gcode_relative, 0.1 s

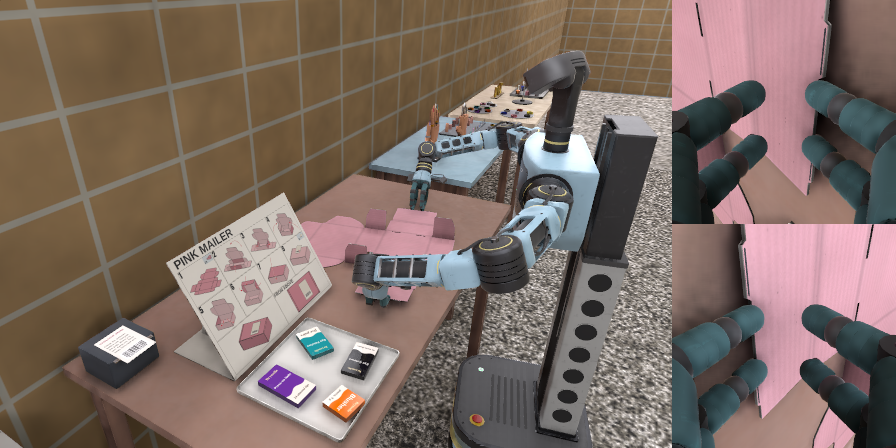R 443 -284 38, 1 71 -71, 0 71 71, 20, tips 19 -19 131, 19 18 131, -19 18 131, -19 -19 131. L 445 273 38, -1 -71 -70, 0 70 -71, 21, tips 19 19 131, 19 -18 131, -19 -18 131, -19 19 131. Base. Camera 220 1323 789, 28 -84 -46, -95 -31 -2

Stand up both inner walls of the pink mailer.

T1 G91 G1 X0.0 Y0.6 Z1.7 A0.0 B0.0 C0.0 S4.7
T1 M100 (thumb) 0.0 1.1 0.3
T2 G91 G1 X-0.2 Y0.0 Z1.9 A0.0 B0.0 C0.0 S5.5
